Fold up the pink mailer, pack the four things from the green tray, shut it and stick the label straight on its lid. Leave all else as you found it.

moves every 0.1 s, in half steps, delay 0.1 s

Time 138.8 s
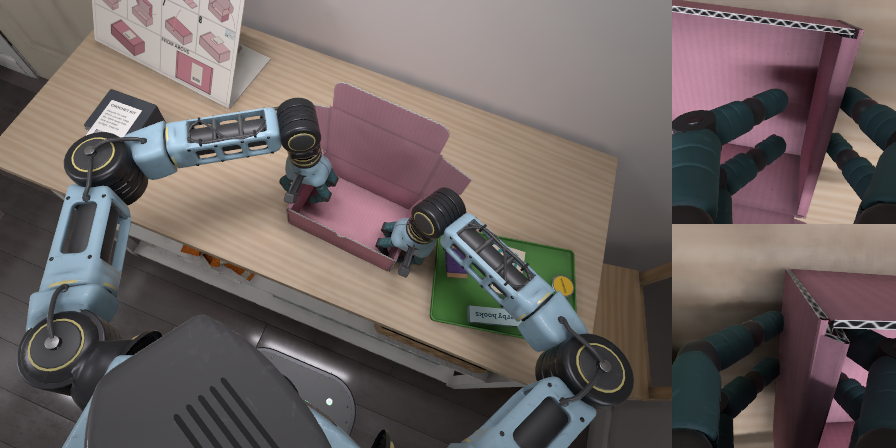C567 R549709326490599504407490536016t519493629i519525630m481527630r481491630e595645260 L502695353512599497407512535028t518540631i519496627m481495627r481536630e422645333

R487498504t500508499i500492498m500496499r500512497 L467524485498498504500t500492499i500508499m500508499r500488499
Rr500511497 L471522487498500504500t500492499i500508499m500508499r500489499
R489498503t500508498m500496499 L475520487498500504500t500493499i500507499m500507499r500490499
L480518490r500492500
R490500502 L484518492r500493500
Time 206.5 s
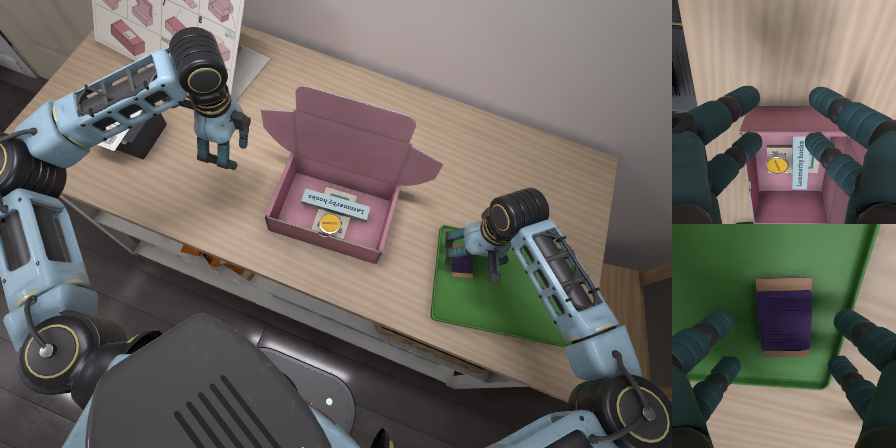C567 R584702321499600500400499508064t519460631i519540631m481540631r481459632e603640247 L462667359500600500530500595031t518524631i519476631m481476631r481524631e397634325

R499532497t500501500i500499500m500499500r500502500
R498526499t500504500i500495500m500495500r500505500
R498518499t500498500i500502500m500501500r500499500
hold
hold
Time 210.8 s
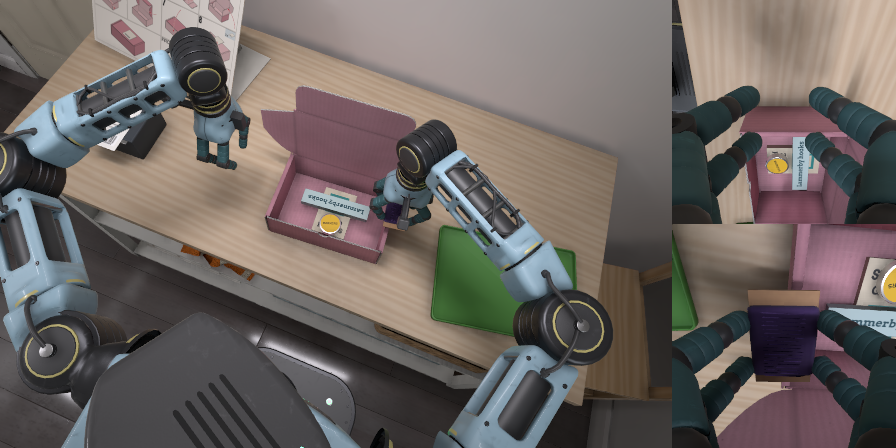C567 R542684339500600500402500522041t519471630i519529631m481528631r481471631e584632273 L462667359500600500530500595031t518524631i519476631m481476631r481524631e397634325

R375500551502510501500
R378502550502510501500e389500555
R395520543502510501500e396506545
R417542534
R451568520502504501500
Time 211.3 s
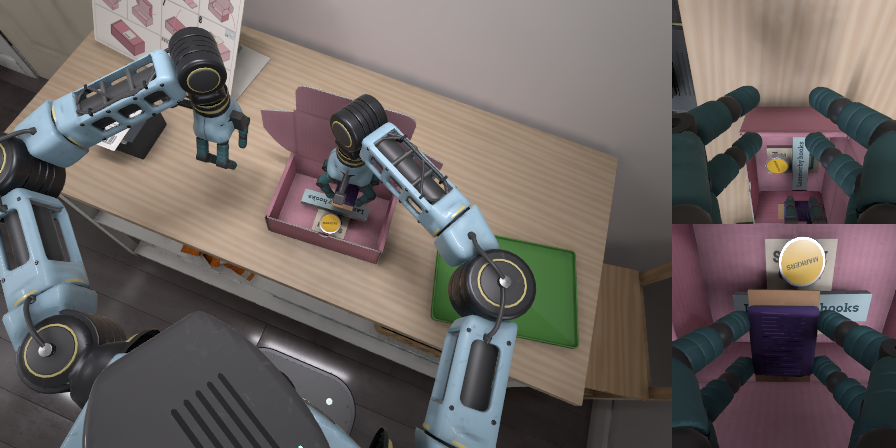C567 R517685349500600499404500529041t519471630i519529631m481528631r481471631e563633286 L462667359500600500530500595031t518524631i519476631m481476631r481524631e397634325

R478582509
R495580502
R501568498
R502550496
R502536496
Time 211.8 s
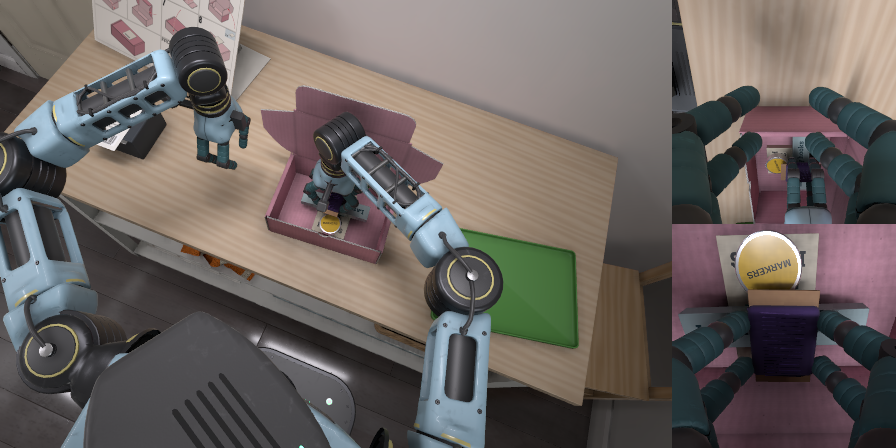C567 R513700352500600500405500530041t519471630i519529631m481528631r481471631e556640288 L462667359500600500530500595031t518524631i519476631m481476631r481524631e397634326

R502520496
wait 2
Rt500507499i500490498m500490498r500510498
Rt500502500i500496500m500496500r500503500
Rt500499500i500501500m500501500r500499500
Rt500497500i500503500m500503500r500497500
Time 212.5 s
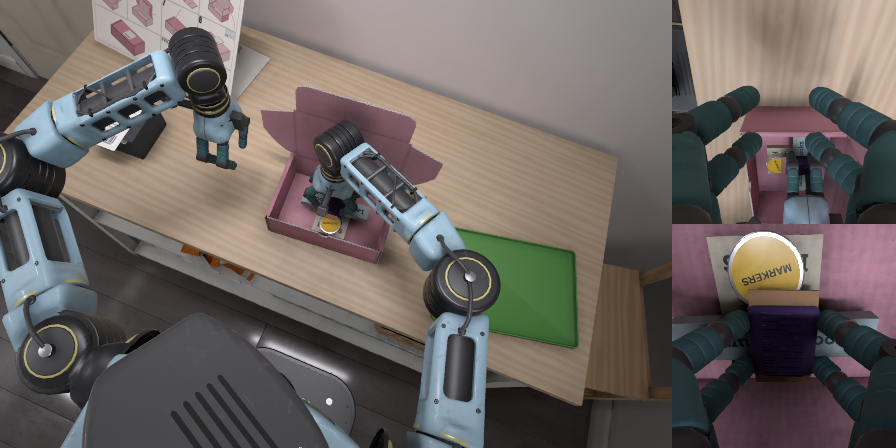C567 R513704352500600500405500530042t519471631i519529631m481528631r481470631e556642288 L462667359500600500530500595031t518524631i519476631m481476631r481524631e397634325

Rt500495500i500505500m500505500r500495500
Rt500493500i500508500m500509500r500493500
Rt500493500i500508500m500510500r500492500
Rt500494500i500508500m500509500r500493500
Rt500496500i500506500m500507500r500494500
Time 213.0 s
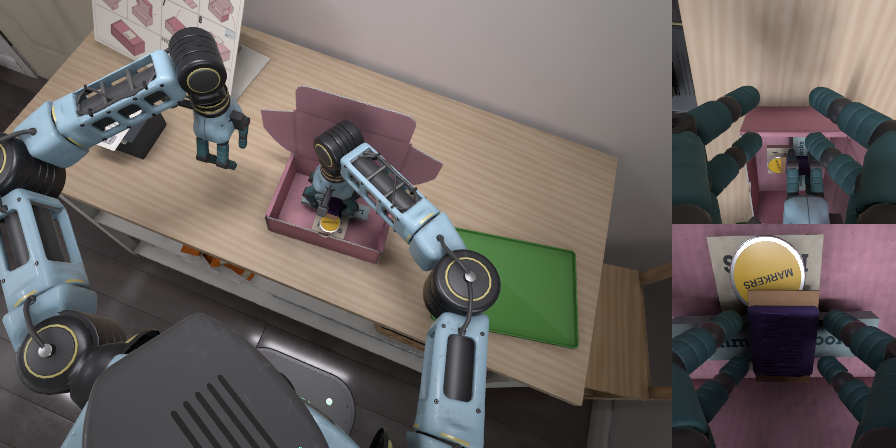C567 R513704352500600500405500530055t519464631i519535631m481535631r481465631e556642288 L462667359500600500530500595031t518524631i519476631m481476631r481524631e397634326

hold
Ri500501500m500501500r500499500
R501488498t500503500i500496500m500495500r500505500
R501476498i500495500
R501476498i500495500
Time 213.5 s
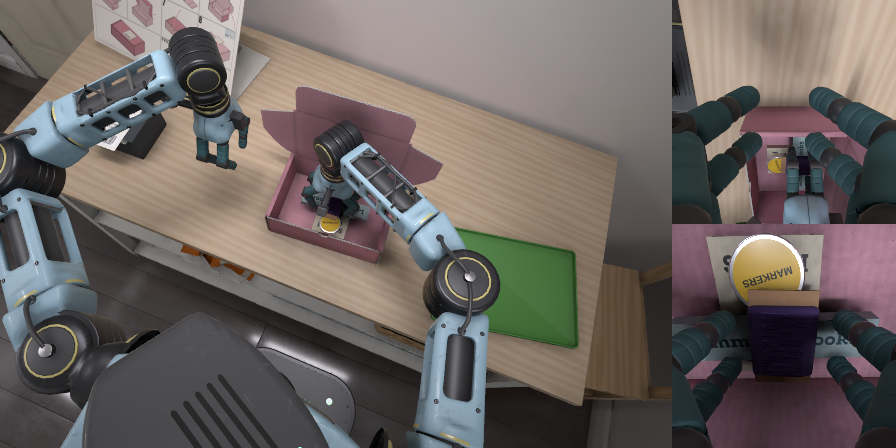C567 R513704352500600500405500530062t519461631i519539631m481540631r481461631e556642288 L462667359500600500530500595031t518524631i519476631m481476631r481524631e397634326

R502482496t500501500i500499500m500499500r500500501
Ri500501500m500501500r500499500
hold
hold
hold
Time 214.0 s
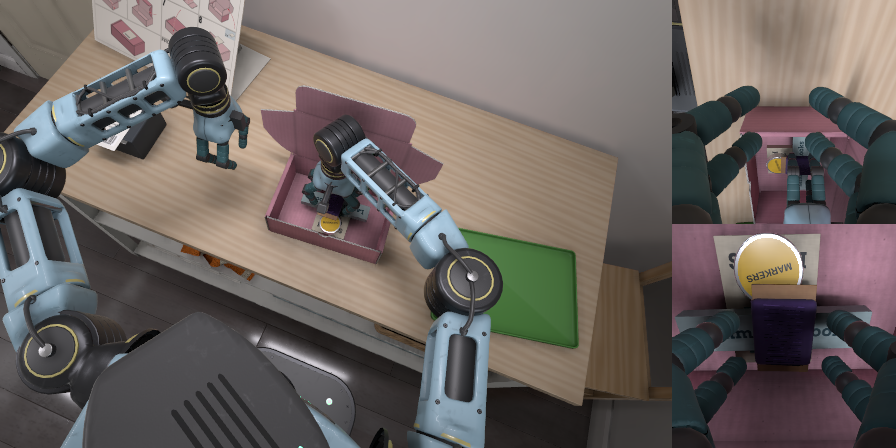C567 R513700352500600500405500530057t519463631i519536631m481536631r481464631e556641288 L462667359500600500530500595031t518524631i519476631m481476631r481524631e397634325

hold
R502500496
R503500495
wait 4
R501494498e498488499 L502496496
R501484498e497480501 L502484496e502482501
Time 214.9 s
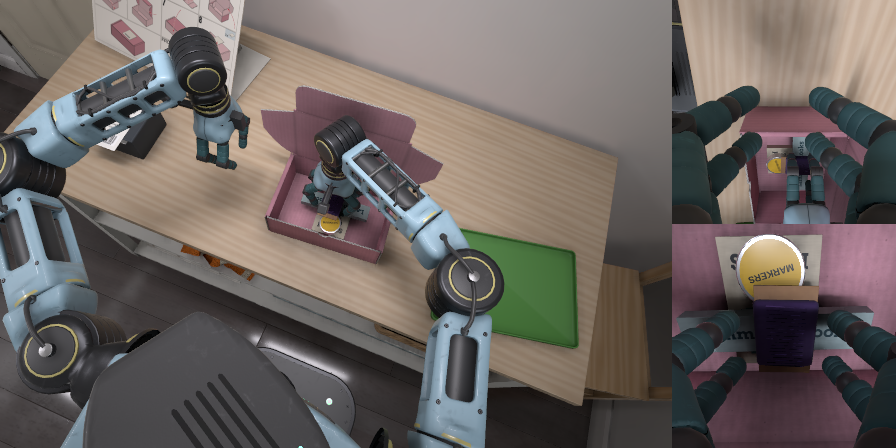C567 R513701351500600500405500530057t519463631i519536631m481536631r481464631e556641288 L462667359500600500530500595031t518524631i519476631m481476631r481524631e397634325

R501468498e497466501 L502468496e502466501
R502452496e497456501 L502450496e502452501
R502436496e500446500 L500436496e504444502
R502436496e500444500 L499436497e504444502
R502440496e497446501 L501440498e504446502
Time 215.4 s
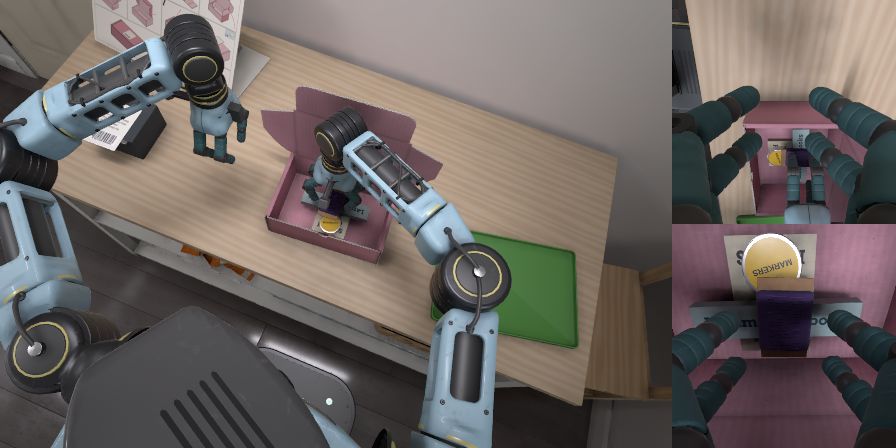C567 R513694351500600500405500530057t519463631i519536631m481536631r481464631e556634288 L462660359500600500530500595031t518524631i519476631m481476631r481524631e397627325

R500446496e497448501 L501446498e504448502
R499448497e497450501 L502446496e504448502
R499448497e497450501 L502448496e504450502
R502450496e497452501 L502450496e504452502
R502450496e497454501 L502450496e504454502
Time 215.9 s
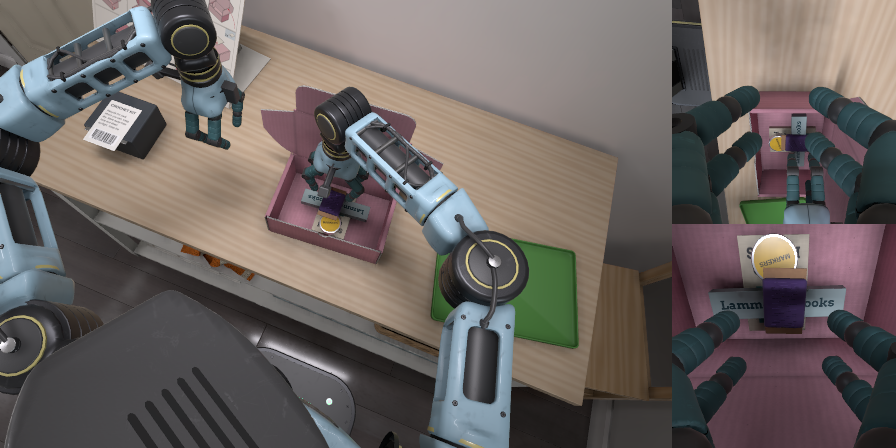C567 R513682351500600500405500530057t519463631i519536631m481536631r481464631e556623288 L462649359500600500530500595031t518524631i519476631m481476631r481524631e397616325

R502454496e497456501 L501454498e504456502
R501456498e497458501 L501456498e502456501
R501464498e497462501 L499462497e499458502
R502474496e496470500 L500474496e498466499
hold
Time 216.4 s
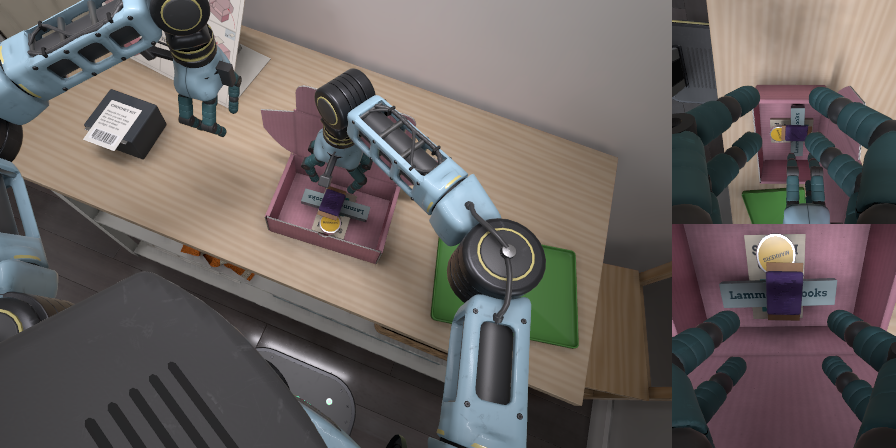C567 R513673351500600500405500530057t519463631i519536631m481536631r481464631e556614288 L462640359500600500530500595031t518524631i519476631m481476631r481524631e397607325

R502496496
hold
hold
hold
hold
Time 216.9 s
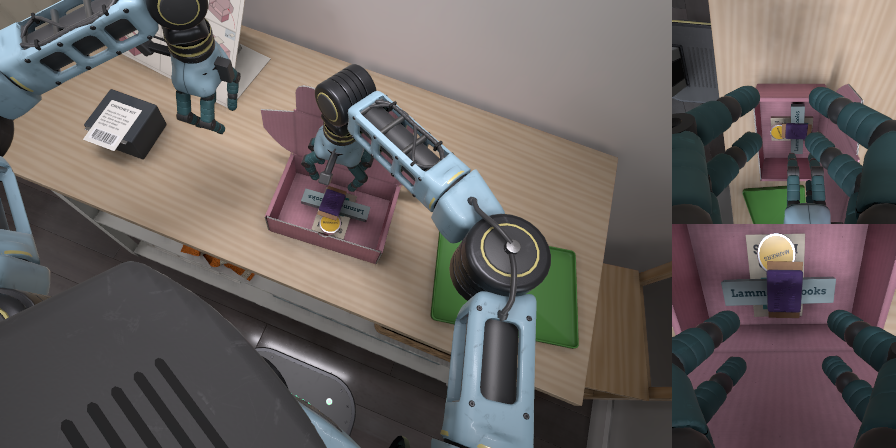C567 R513672352500600500405500530057t519463631i519536631m481536631r481464631e556611288 L462638359500600500530500595031t518524631i519476631m481476631r481524631e396605325

R520488488502484501500t500510500i500490500m500490500r500510500 L510502503
R538478479502468501500t500512500i500488500m500488500r500512500 L517506511
R554470474500456500500t500505500i500495500m500495500r500505500 L523510516
R559470472500452500500t500504500i500493499m500493499r500507499 L527510518
R559470472500450500500t500503500i500496500m500496500r500504500 L525510517
R558468471500450500500i500495499m500495499r500505499 L523510516
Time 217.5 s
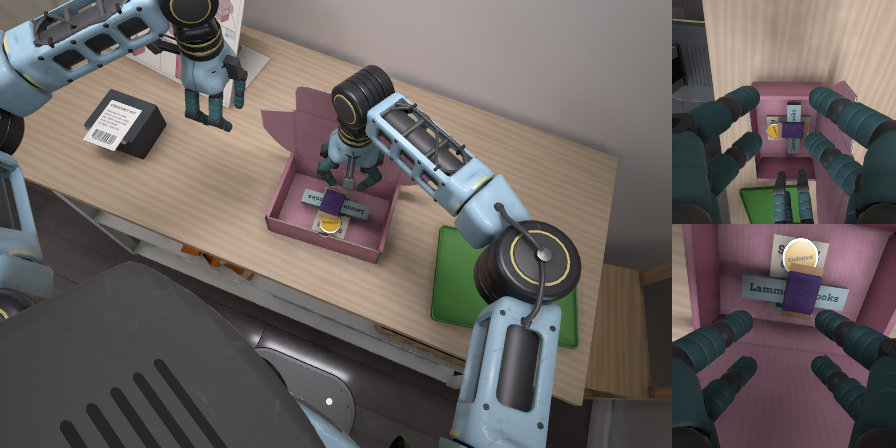C567 R520668348499600501401499510040t519472631i519528631m481528631r481472631e564610285 L465640361500600499530501595031t518524631i519476631m481476631r481524631e400605327

R560468470498450499500i500498500m500498500r500502500 L523510516
R560468470498450499500t500503499i500496499m500495499r500504499e549482471 L525512517
R560470470498450499500t500499500i500501500m500501500r500499500 L527512518
R559468472500450500500t500503499i500496499m500496499r500504499 L527512518502500501500
R559470472500450500500t500499501i500501501m500502501r500499501 L525512517
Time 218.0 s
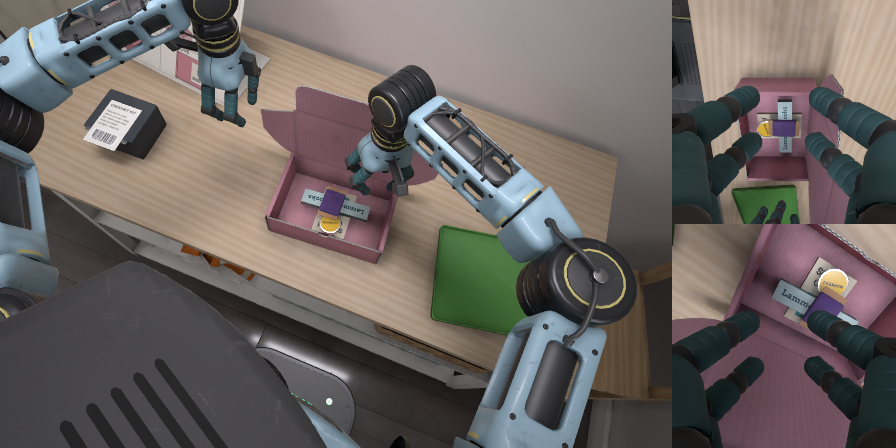C567 R532662343499600500403500475030t519477630i519523630m481523630r481477630e576607279 L470642366500600499530501595031t518524631i519476631m481476631r481524631e405605329

R559468472500450500500m500501501 L523510516
R559468472500450500500 L523510516
R558468471498450499500 L525510517
R558470476498450499500 L524510519
R553472484501448498500 L524512519
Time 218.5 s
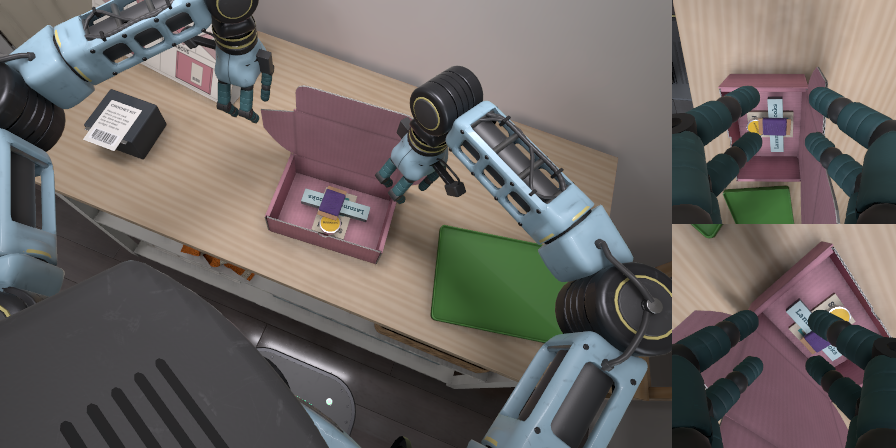C567 R544656338499600501418500443032t519476631i519524631m481524631r481476631e585605272 L475645370500600500530501595031t518524631i519476631m481476631r481524631e410606331

R547476504501448498500 L524512519
R538480526501450498500 L522512518
R530482551500450500500e468492531 L523510516
R522486572500450500500e448490545 L522512518503498499500
R515488584500450500500e429488556 L524512519
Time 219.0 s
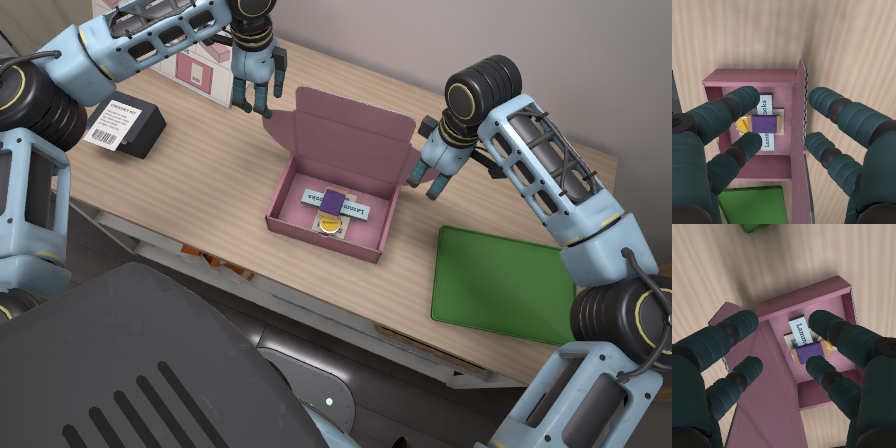C567 R553651340499600500443500418032t519476631i519524631m481524631r481476631e586604271 L480647374500600500530500595031t518524631i519476631m481476631r481524631e417606332

R513490583501452498500 L522512518
R509492561501466498500
R504494531503480499500 L507502504
hold
hold
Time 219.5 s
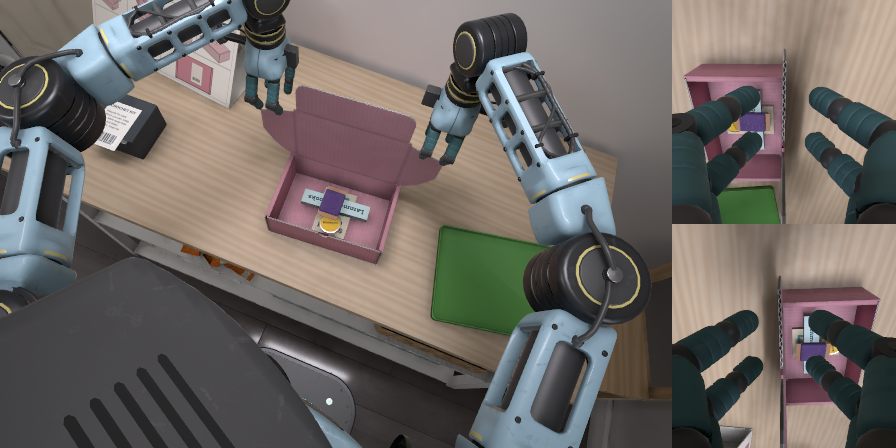C567 R556650355499600499469499405032t519476631i519524631m481524631r481476631e574602280 L483650378500600500529500596031t518524631i519476631m481476631r481524631e421607333

hold
hold
hold
hold
R499500497
hold
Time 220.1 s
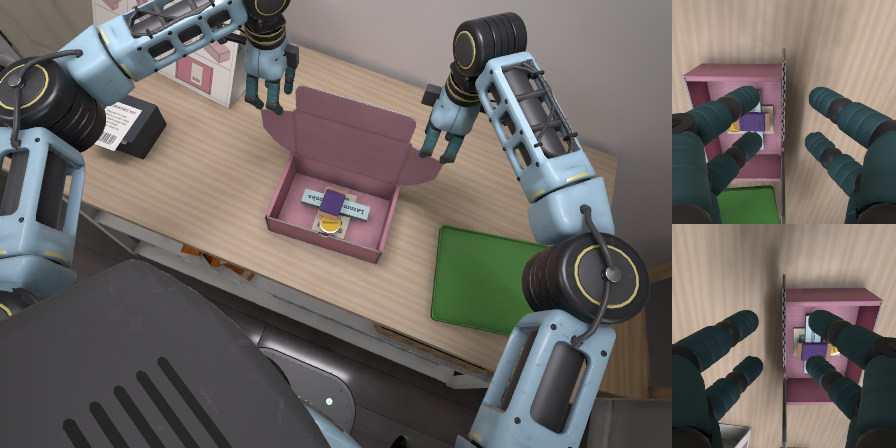C567 R556650355499600500470500405032t519476631i519524631m481524631r481476631e574602280 L484650377500600501529499596031t518524631i519476631m481476631r481524631e421607333

hold
R498518499 L500518500499502502500
R498538499 L500538500
R498554499498500499500 L500556500497502501500
R499562497 L500560500
R499564497 L499562497
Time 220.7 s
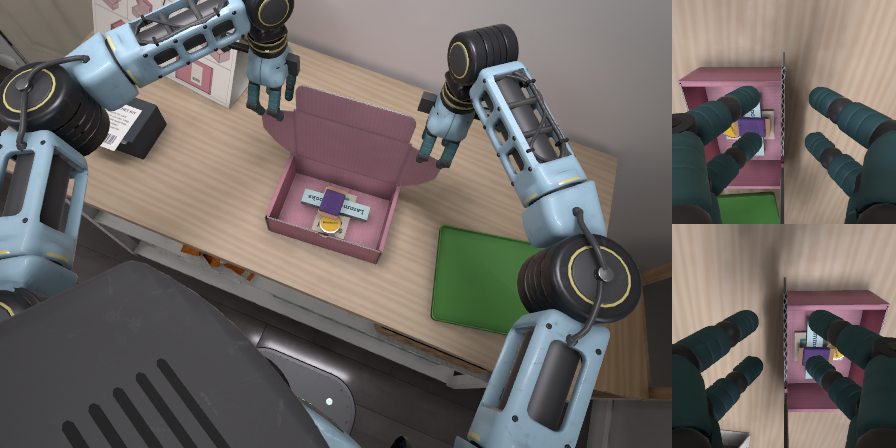C567 R556656355499600500470499405032t519476631i519524631m481524631r481476631e573604280 L484656378499600500530501595031t518524631i519476631m481476631r481524631e422609333

R500560496 L499558497
R500542496 L500542496
hold
L499508497
hold
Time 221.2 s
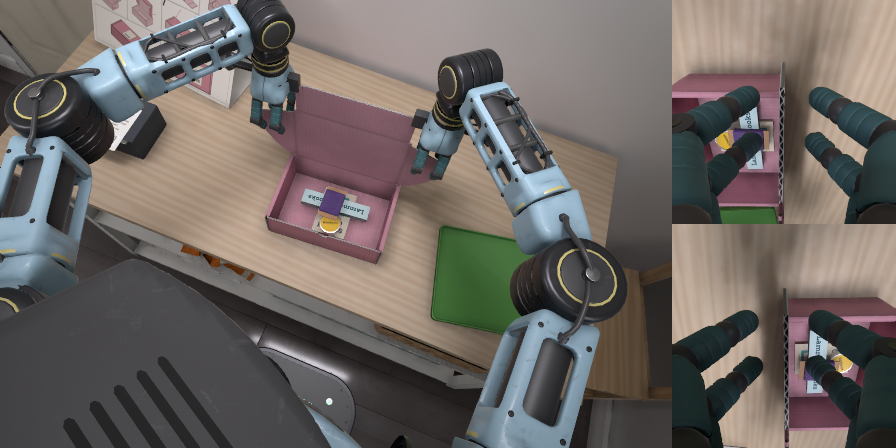C567 R556665355500600499470499405032t519476631i519524631m481524631r481476631e574609281 L484665378500600499531501595031t518524631i519476631m481476631r481524631e421614333

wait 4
L501496498
hold
hold
hold
Rt500505500i500495500m500495500r500505500 Lt500495500i500505500m500504500r500495500
hold
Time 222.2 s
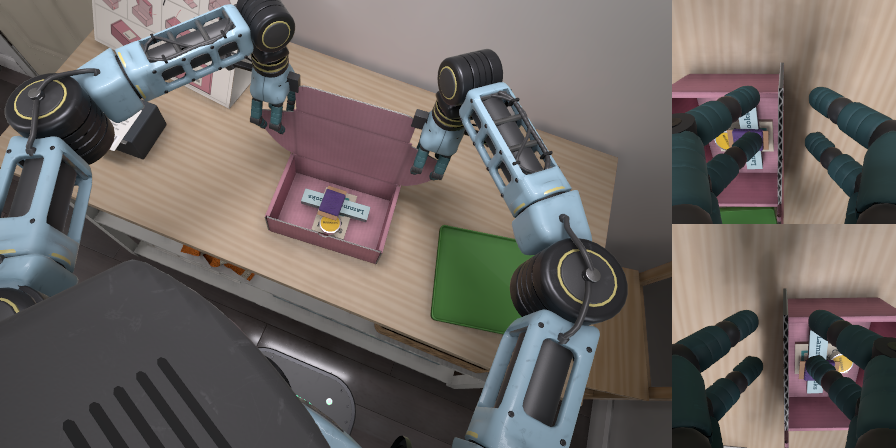C567 R556665355500600499470499405032t519476631i519524631m481524631r481476631e574610280 L484665378500600499530501595031t518524631i519476631m481476631r481524631e422614333

Rt500505500i500495500m500495500r500505500 Li500505500m500504500r500495500
Rt500505500i500495500m500495500r500505500 Lt500496500i500505500m500504500r500495500
Rt500505500i500495500m500495500r500505500 Lt500496500i500505500m500504500r500495500
Rt500505500i500495500m500495500r500505500 Lt500496500i500505500m500504500r500495500
Rt500506500i500495500m500495500r500505500 Lt500496500i500505500m500504500r500495500
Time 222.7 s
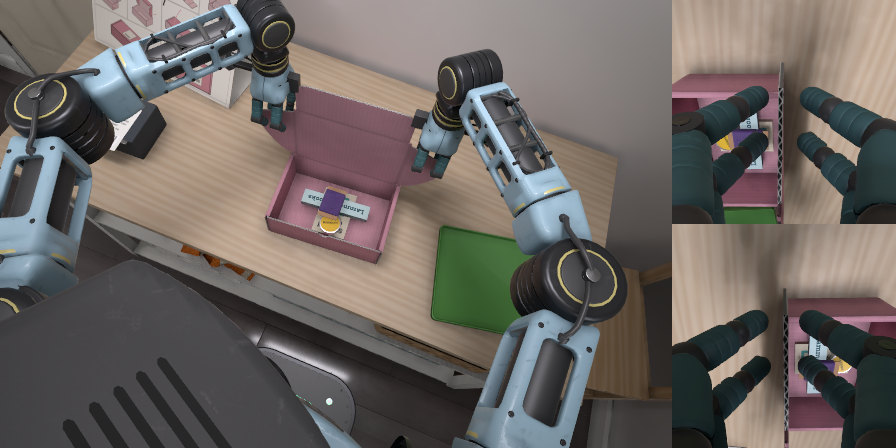C567 R556665355500600499470499405018t519483631i519517631m481517631r481483631e574610280 L484665378500600499530501595018t518517631i519483631m481481631r481517631e422614333

Rt500505500i500495500m500495500r500505500 Lt500496500i500505500m500504500r500495500
Rt500506500i500495500m500495500r500505500 Lt500496500i500505500m500504500r500495500
Rt500506500i500495500m500495500r500505500 Lt500496500i500505500m500504500r500495500
Rt500506500i500495500m500495500r500505500 Lt500496500i500505500m500504500r500495500
Ri500495500m500495500r500505500 Lt500496500i500506500m500504500r500495500
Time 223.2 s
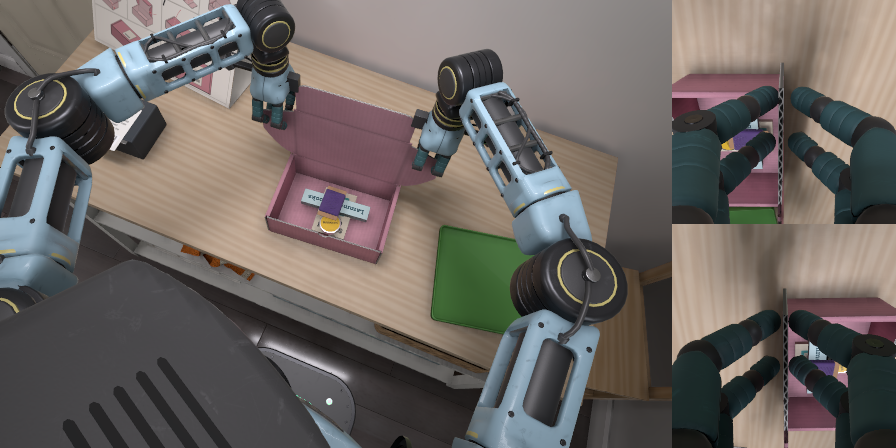C567 R556665355500600499470499405003t519491631i519510631m481510631r481490631e574610280 L484665378500600499530501595006t518511631i519490631m481487631r481510631e422614333

Rt500500499i500499500m500499500r500505500 Lt500495500m500501500r500495500
R499500497t500507496i500490495m500490495r500509496 Lt500495500i500500499m500498500r500500499
Rt500513492i500481489m500481489r500517490 Lt500495498i500510495m500507497r500491496
Rt500518490i500474484m500474484r500523485 Lt500490494i500521489m500517492r500482490
R500498496500504500500t500517491i500476485m500476485 L500498496500498500500t500486491i500529483m500525487r500475485
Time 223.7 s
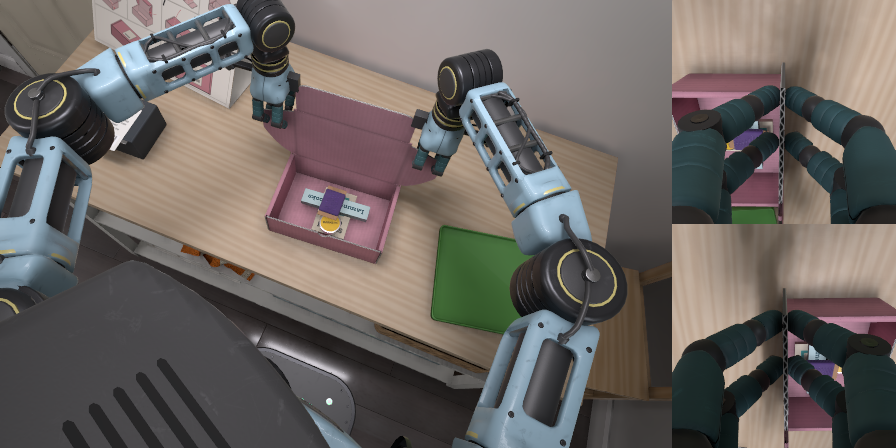C567 R556665355500600499470499405000t519494631i519508631m481508631r481494631e574610281 L484665378500600499530501595000t518507631i519491632m481489630r481507631e422614333

R497498492500516500500i500476486m500476486 L498498490500484500500m500522488r500477486
R496498487502530501500 L497498485502470501500i500526484m500520489e494496499
R493498483502542501500 L497498480502458501500i500525485e492498498
R491498482500548500500 L498498481500452500500e494498499
R491498482500550500500 L499498479500450500500e496500500
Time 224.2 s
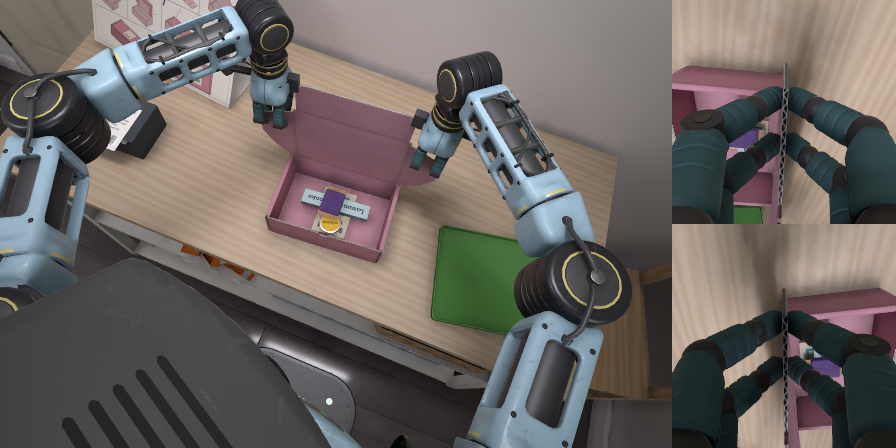C567 R555665354499600500458500409000t519494630i519507631m481507631r481494630e575609280 L483665377499600500518500598000t518507630i519494631m481492630r481505630e420614333

R489500483500550500500 L501500480500450500500
R488498485500550500500 L503498481500450500500
R488498485500550500500e502494496 L504496479500450500500
R486498484500550500500 L506496480500450500500
R485498486500550500500 L506498480500450500500
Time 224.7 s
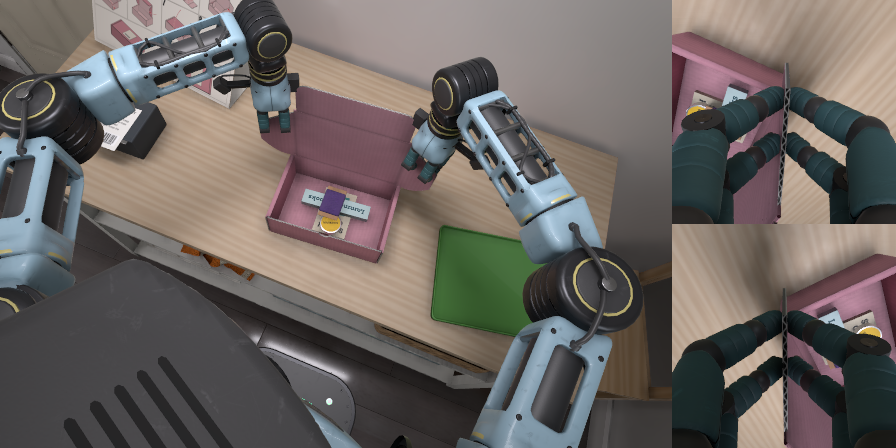C567 R553665351500600500430500429000t519494630i519507631m481507631r481494630e578610278 L483665373500600500483500599000t518508630i519495631m481492630r481505630e418614333

R484498487500550500500 L507498481500450500500
R483498489499550502500 L507498481500450500500
R482498491499550502500 L510498480500450500500
R482498491500550500500 L512498481500450500500
R481498493500550500500 L512498481500450500500
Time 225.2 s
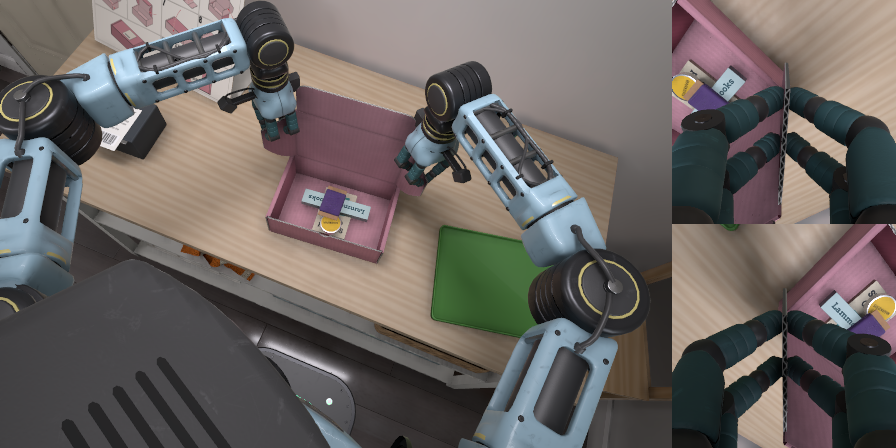C567 R551665349500600500410500457000t519494630i519507631m481507631r481494630e579609277 L484665370500600500451500587000t518508630i519494631m481492630r481505630e417614333

R481498493500550500500 L513498484500450500500
R480498494502548501500 L513498484500450500500e513500502
R480498494502548501500t500516492 L514498485500450500500e514498503
R479498496500548500500 L516498486500450500500e513494502
R479498496500550500500 L516498486500450500500
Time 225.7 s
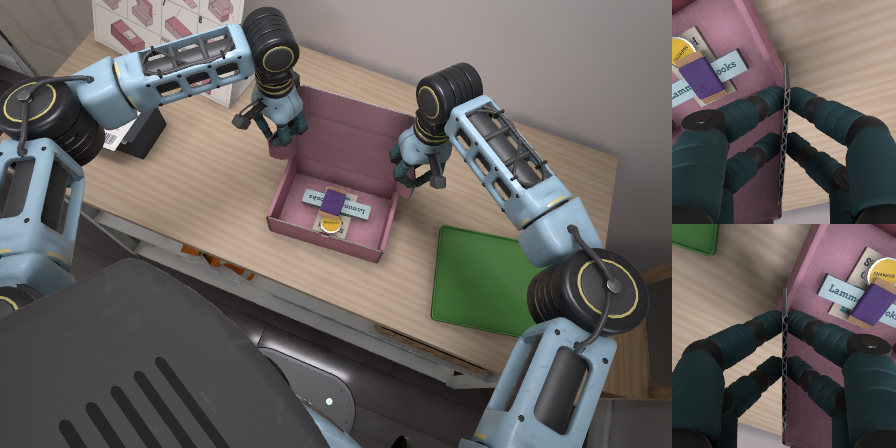C567 R547665348500600500400500491000t519494630i519507631m481507630r481494630e578609278 L486665367499600500424500565000t518508630i519494631m481492630r481505630e418615333

R480500494504548500500e497494501 L514500485504452497500
R480502490510546498500 L513502480507454495500
R479506480520540497500 L508506471516460490500
R476510472527536496500 L505510464524464488500
R477516466535528493500 L499516459531472487500
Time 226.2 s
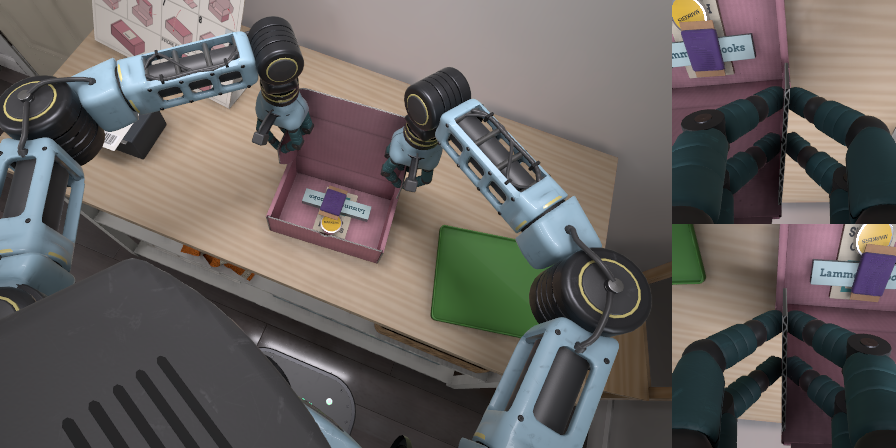C567 R544666347502600504403500524000t519494630i519507631m481506630r481493631e579608277 L489665365501600504407500536000t518507630i519494631m481492630r481505630e418615333

R480520460540522491500 L496520455537478485500
R482526457544514489500 L492524453541486485500
R482530457546506490500 L492530453544494484500
R484534456547502488500 L489534456546498485500
R485536459548500486500 L488536458547500483500
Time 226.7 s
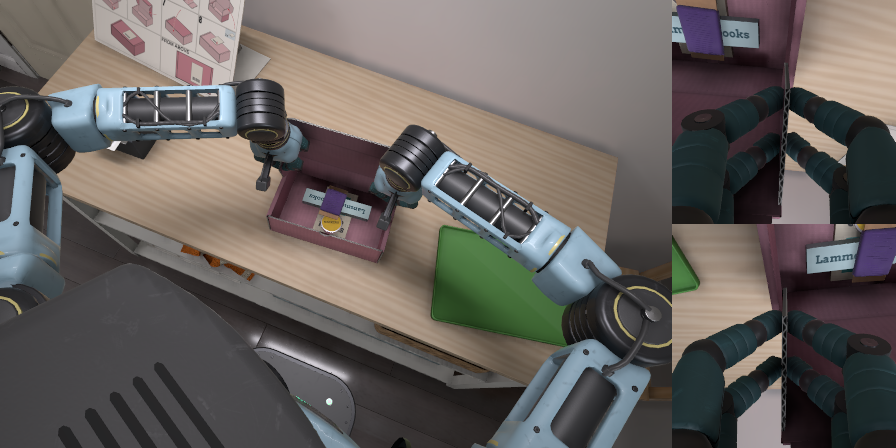C567 R540670341510595531407498538000t519494630i519507631m481506630r481493630e588609269 L488670357509595530402502522000t518508630i519494631m481492630r481505630e408617330

R486540461548500486500 L490540459547500483500
R487540464545498487500 L491540464544500484500
R490528475531498491500 L494528472531500489500
R494514486518498496500
hold
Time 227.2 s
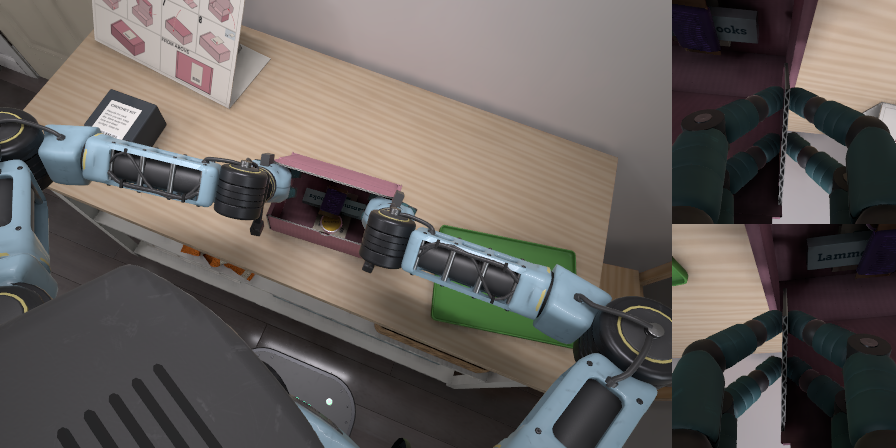C567 R538677334518579558407494536000t519494630i519507631m481506630r481493631e592614265 L486677350518580558403505522000t518507630i519494631m481492630r481505630e401623326

L502502496502502501500
R498500499501500498500t500515493m500478487r500524485 L501500498
hold
hold
hold
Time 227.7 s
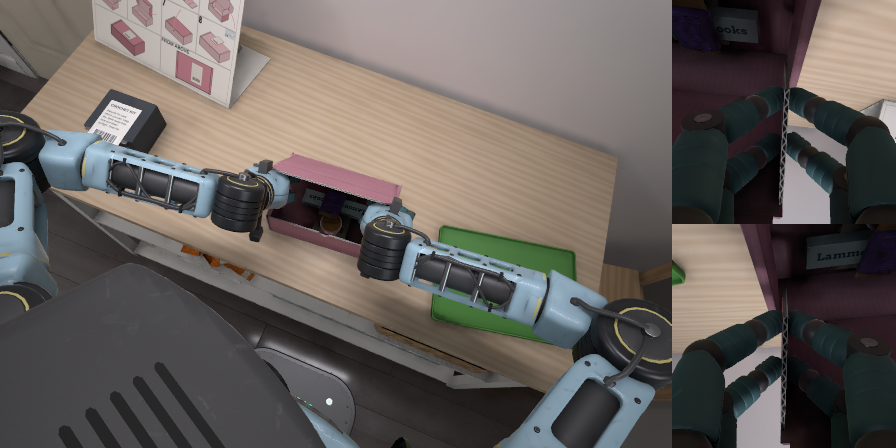C567 R538678333518577561407494536000t519494631i519507631m481506630r481493631e592615264 L486678350519578560403506523000t518507630i519494631m481492630r481506630e401624326

Lt500492496i500513493m500510495r500488494
L503498499501502503500t499500500i500501500m500499500r500499500
L502498501500504504500t500502500i500498500m500498500r500502500
L502498501502506505500t500504500i500496500m500496500r500504500
L499500502500506504500t501510500i500486500m500489501r500511500
L498498499500504504500t501525499i500475499m500477501r500526498
L496492494t501539498i500466500m500467501r500541497
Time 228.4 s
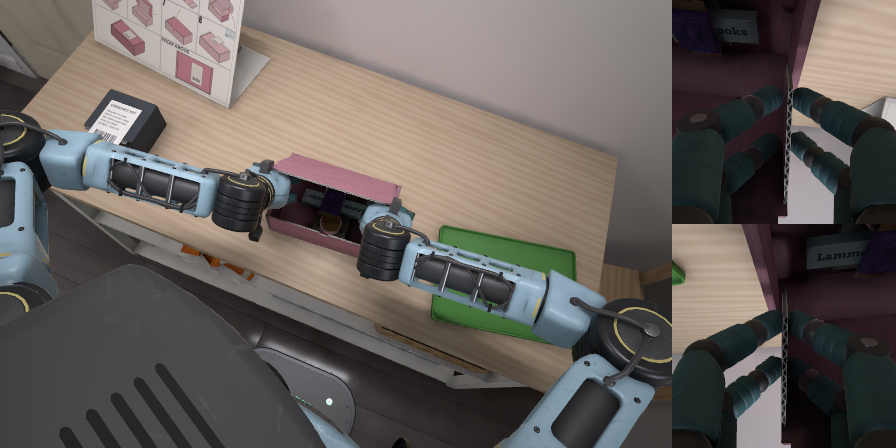C567 R537678333518577560407494536000t519494631i519507631m481506630r481493630e592615264 L486677350519578560403504526007t518513631i519490631m481488630r481512631e401624326

L495482488501502503500t500537498i500466500m500466501r500536499
L493466478499502502500t500520500m500476500r500522500
L485452472495502502500t500505501
L462454474488504501500
L435468482480508499500
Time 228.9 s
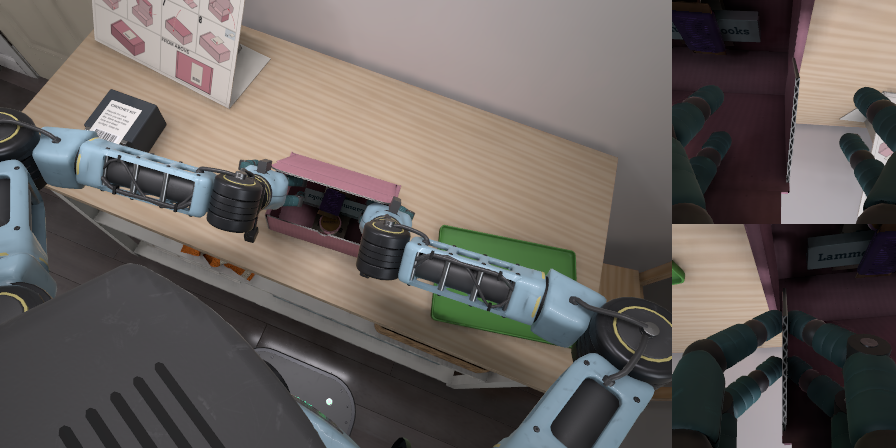C567 R537678333518578560407494536000t519494631i519507631m481506631r481493630e592615265 L485673347518579559404502527086t519553630i519451632m481451632r481551631e400622326

L405490496472512497500
L393508506466512492500
L413514512463506484500
L444510512463500476500
L471504512463494472500
